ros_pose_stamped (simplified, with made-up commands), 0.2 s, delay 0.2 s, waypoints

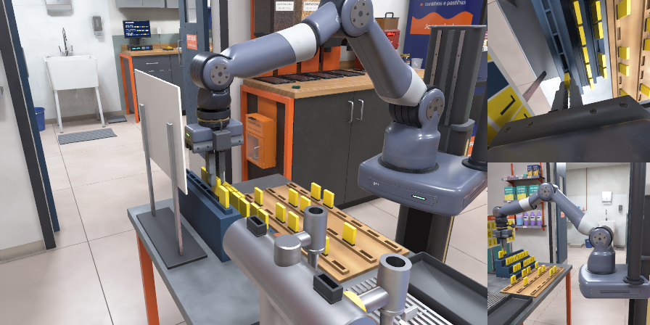R 642 -164 965, 0 -1 -100, -97 26 0, 7. Base. Camera 1112 414 1281, -65 -68 -35, -72 69 -1
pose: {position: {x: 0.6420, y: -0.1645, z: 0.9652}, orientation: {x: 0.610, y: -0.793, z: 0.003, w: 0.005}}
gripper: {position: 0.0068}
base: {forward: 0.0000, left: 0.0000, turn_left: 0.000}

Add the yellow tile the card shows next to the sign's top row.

pose: {position: {x: 0.6420, y: -0.1645, z: 0.9512}, orientation: {x: 0.607, y: -0.795, z: 0.000, w: 0.002}}
gripper: {position: 0.0000}
base: {forward: 0.0001, left: -0.0001, turn_left: 0.000}
